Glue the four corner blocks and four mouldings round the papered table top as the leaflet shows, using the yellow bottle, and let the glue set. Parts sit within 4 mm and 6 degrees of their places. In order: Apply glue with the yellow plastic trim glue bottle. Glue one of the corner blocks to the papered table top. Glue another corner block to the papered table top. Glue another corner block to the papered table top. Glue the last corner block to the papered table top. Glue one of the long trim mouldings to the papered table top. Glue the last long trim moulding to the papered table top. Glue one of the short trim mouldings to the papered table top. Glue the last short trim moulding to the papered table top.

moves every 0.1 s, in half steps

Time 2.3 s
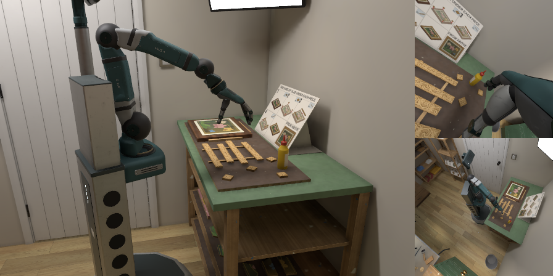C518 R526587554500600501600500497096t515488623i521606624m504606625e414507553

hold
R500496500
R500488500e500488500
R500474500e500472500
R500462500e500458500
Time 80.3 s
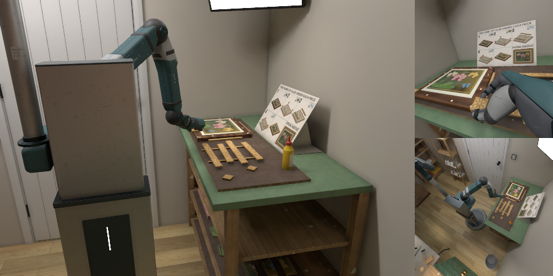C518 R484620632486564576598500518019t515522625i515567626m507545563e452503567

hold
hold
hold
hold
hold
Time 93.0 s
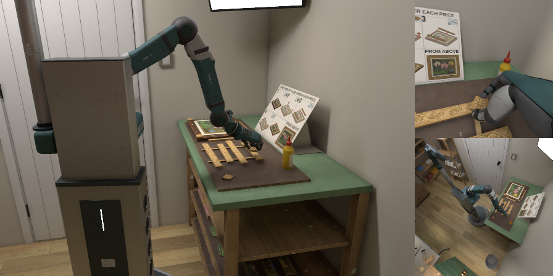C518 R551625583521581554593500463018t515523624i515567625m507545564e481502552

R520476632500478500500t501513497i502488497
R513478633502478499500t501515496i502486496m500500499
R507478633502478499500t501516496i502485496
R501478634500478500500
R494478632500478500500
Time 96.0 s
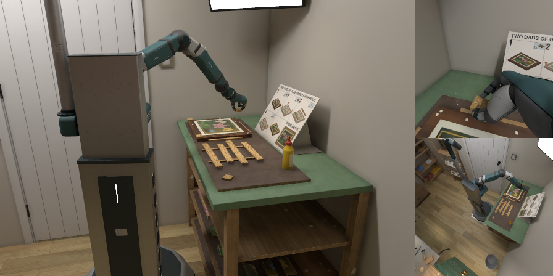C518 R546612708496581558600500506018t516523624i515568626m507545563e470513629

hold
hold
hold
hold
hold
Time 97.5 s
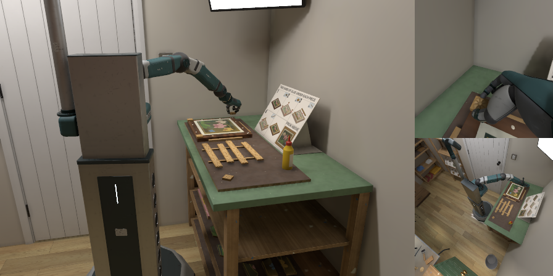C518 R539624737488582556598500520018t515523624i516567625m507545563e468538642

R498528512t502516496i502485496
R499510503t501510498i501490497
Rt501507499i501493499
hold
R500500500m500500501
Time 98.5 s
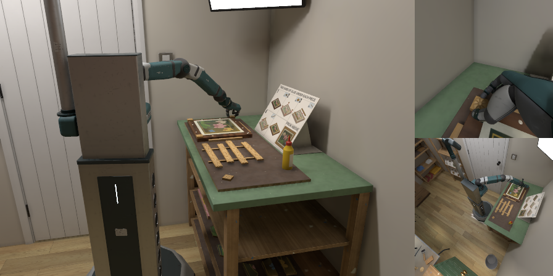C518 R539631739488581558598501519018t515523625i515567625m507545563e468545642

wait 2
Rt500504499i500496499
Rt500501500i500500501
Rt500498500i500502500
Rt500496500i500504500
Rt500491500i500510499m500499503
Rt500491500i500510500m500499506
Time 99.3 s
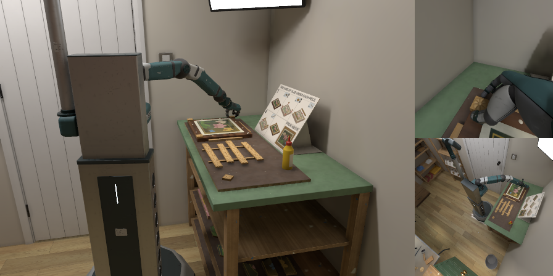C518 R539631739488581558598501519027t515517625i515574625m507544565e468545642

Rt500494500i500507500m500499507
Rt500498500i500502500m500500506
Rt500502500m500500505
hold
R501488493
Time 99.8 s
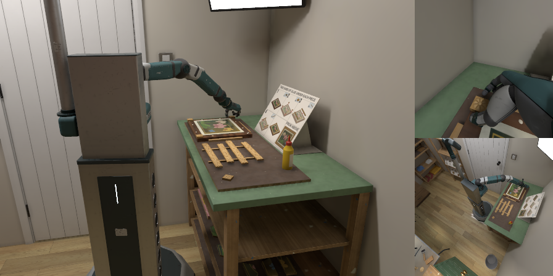C518 R539631739488581558598501519031t515515625i515578625m507543573e468545642

R501466480
R500456448500504500500
R500470405497508499500
R502488372496510500500
R501496359494512500500
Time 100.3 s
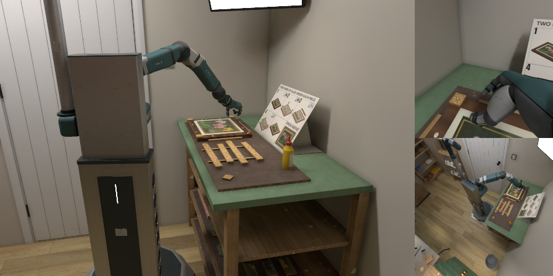C518 R540624718493582557599500513031t515515625i515578625m507543574e469525637

R499496356494514500500
R497496356496514500500
R495496355496514500500
R488496356494514500500
R482496356494514500500
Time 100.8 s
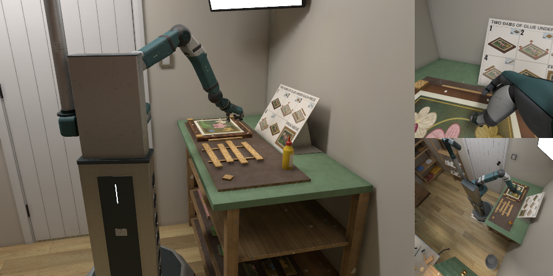C518 R538622681500584555600500501031t515515625i515578625m507543574e471507623

R477496358494516500500
R468496360494516502500
R462496360494516502500
R455496363494516500500
R448496363494516500500
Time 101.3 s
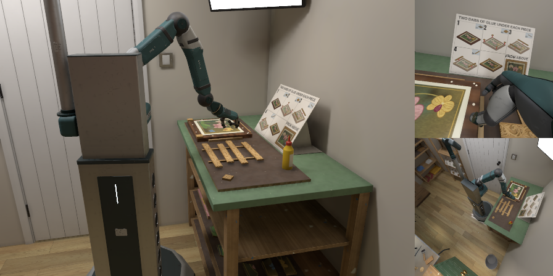C518 R529621646507586551599500487031t515515625i515578625m507543574e470495609

R448496368494518502500
R448496372494520502500
R455498391496518502500
R466498417496514502500
R479500448
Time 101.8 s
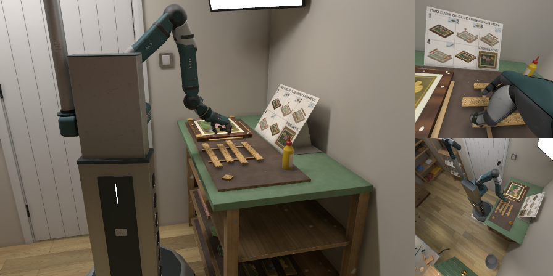C518 R517620620513587547596500473031t515515625i515579625m507543574e469489596

R492502475498504501500
R499502492
hold
hold
B497500499
B488500496
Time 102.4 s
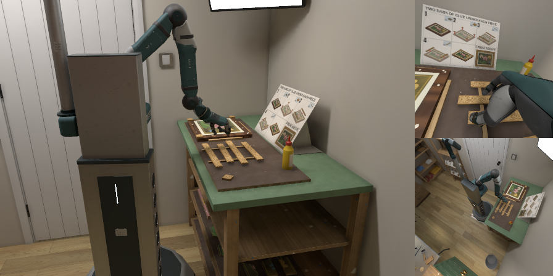C518 R517620618513588546596500472031t515515625i515578625m507543574e469489595

B474500492
B461500487
B450501483
B441501479
B435501479
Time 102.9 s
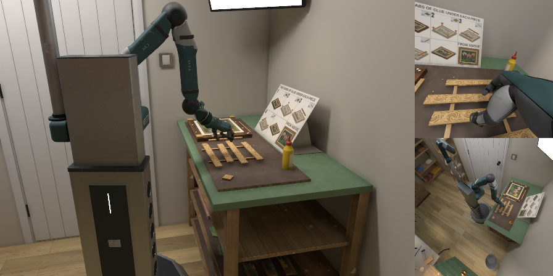C518 R519620592516588545594500467031t515515625i515579625m507543574e470489571

R499498498 B433501479
B434501477
R500500500 B438501479
B445501481
R501500502 B455501485
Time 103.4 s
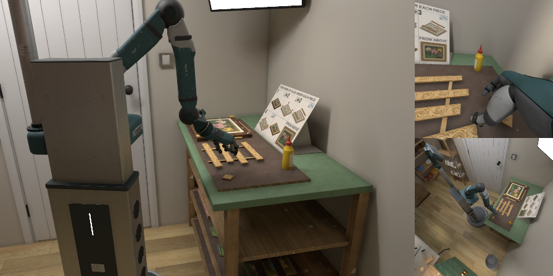C518 R520620551519588544592500460031t515515625i515579625m507543574e470488535

B467501489
B481500495
hold
hold
hold
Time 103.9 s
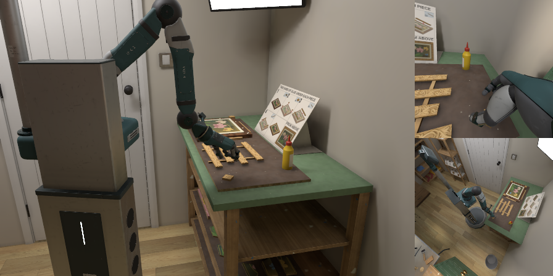C518 R520620541520588544591500459031t515515625i515578625m507543574e469488524

R499500498
hold
hold
hold
hold
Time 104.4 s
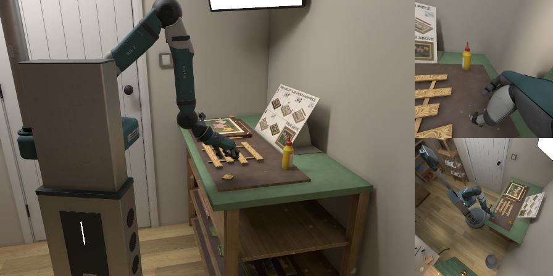C518 R520620541520588544591500459031t515515625i515579625m507543574e469488525

R492494475498504501500t500499500i500501500
R484490450498510501500
R477492429496514502500
R475504424496516502500t500499500
R485522452496510502500
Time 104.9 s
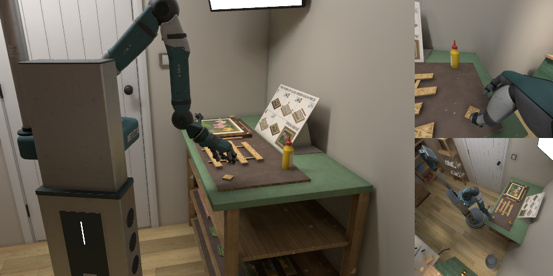C518 R517619530522589541588500452032t515515625i515579625m507543574e468487518

R498536484498502501500
R503528503
R503512501
hold
hold
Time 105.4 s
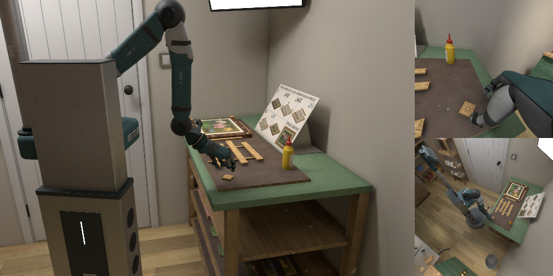C518 R516624526523589539587500450032t515514625i515579625m507543574e472491517

R507516512500496500500
R514534524498492501500
R516546528498492501500
R514546523498494501500
R506538515500496500500
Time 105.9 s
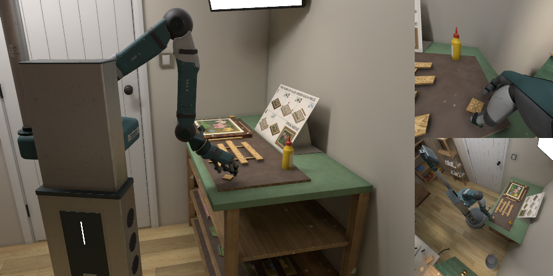C518 R519632531520590540589500455032t515514625i515579625m507543574e479499520

R504530509500498500500
R502516504
hold
hold
Rt500505500i500495500
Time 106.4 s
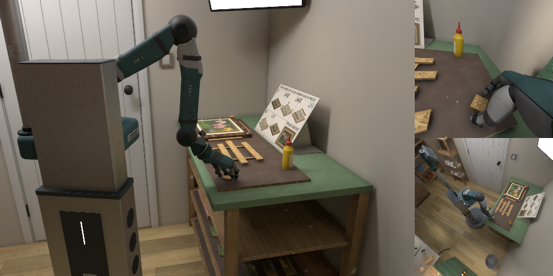C518 R519636532520589540590500455032t515514625i515579625m507543574e481502521

R500500500
Ri500495500
Rt499505500i500494500
Rt499505500i500495500
Ri500494500
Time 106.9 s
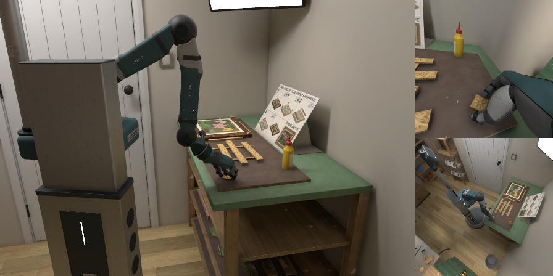C518 R519636532520589540590500455023t516519625i515571626m507543574e481502521

Rt499506500i500494500m499500501
Rt500506500i500494500
Rt499506500i500494500
Rt500505499i501495499
R502500499t500511497i501490497m500500497
Rt501517495i503484495
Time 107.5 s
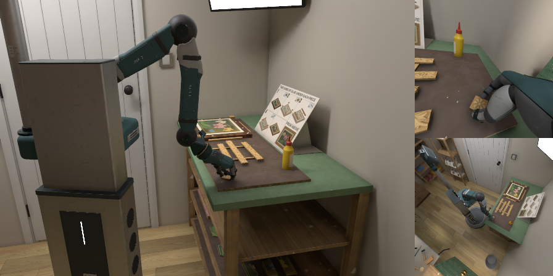C518 R519636532520589540589500455018t516522625i515567626m506543574e481502521

Rt500513497i501489497
Rt500508498i501493498m500500497
Rt500507499m500500497
Rm500500497
Rm500500497
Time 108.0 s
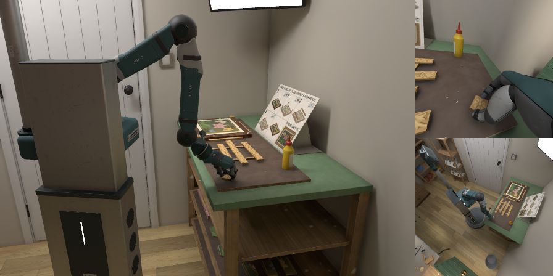C518 R519636532520589540589500455018t515522624i515567625m506543569e481502521

R501496502
R506476510500498500500m500500497
R515458526500494500500
R536462561500484500500
R557478596500478500500t501508498m500501498
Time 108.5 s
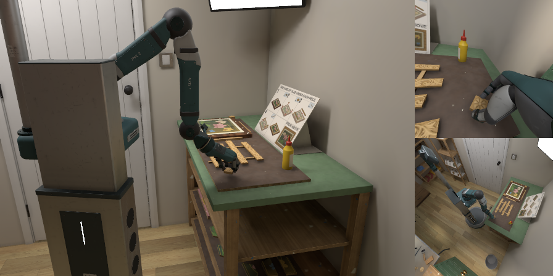C518 R523630538518589541592500460018t515522625i515567625m506543565e477497524

R572490618500476500500
R575490625500476500500t502510498i501492498
R569490627500476500500t501511498i501490497m500501499
R566488629500478500500t501513498i501488497
R561490633500480500500t501514497i502487496
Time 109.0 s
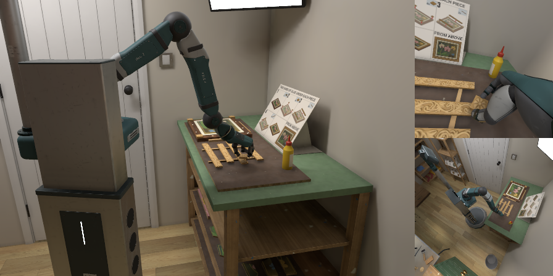C518 R538628565510590543598500478018t516522624i515566625m506545564e476500538

R555490633500480500500t501516497i502486496
R547490636502480499500t501516496i502485495
R539490637502480499500i502485496
R530492641502480499500
R522492644500480500500
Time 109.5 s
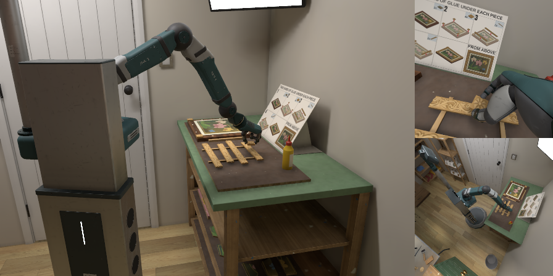C518 R551625603501590544600500497018t516523624i515567625m506545563e476509552

R518492644502482499500
R513492644502482499500
R511492643502482499500
R509492643502484499500
R509494639502484499500
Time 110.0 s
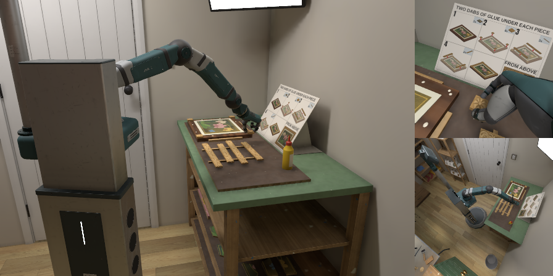C518 R555623639494590543599501513018t516523624i515567625m506545563e474524566

R508500626502486499500
R507518586
R503534544502496499500
R502530516
Rt501513497i502486496m500500499
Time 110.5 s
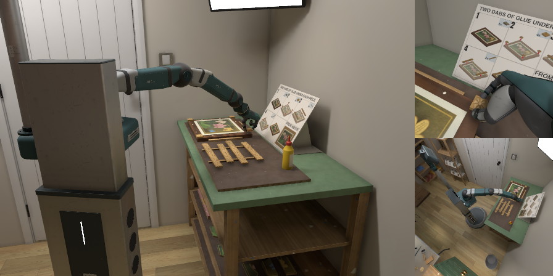C518 R556627658490590543598501520018t516523624i515567625m506545563e473545573

Rt500508499i501491498
Rt500506499i501492498
Rm500500501
R499506498
R497514499502500499500t500508499i501493499
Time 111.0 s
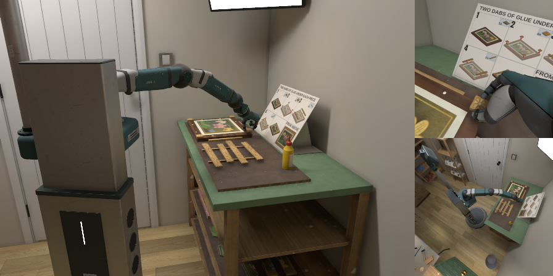C518 R556628658491590543598500520019t516522624i515567625m506545563e474545573

R497518499
R498514501
R500508500
hold
hold
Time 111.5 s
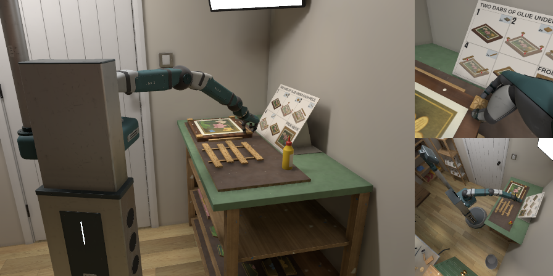C518 R556631658491589544598500520019t516523625i515567626m506545563e474547573

hold
Rt500505499i501494498
Rt500502500i500498500
Rt500499500i500501500
Rt500497500i500503500
Rt500495500i500505500
Rt499489500i500512500m500499505
Rt499489500i500509500m500500506
Rt498490499m500500506
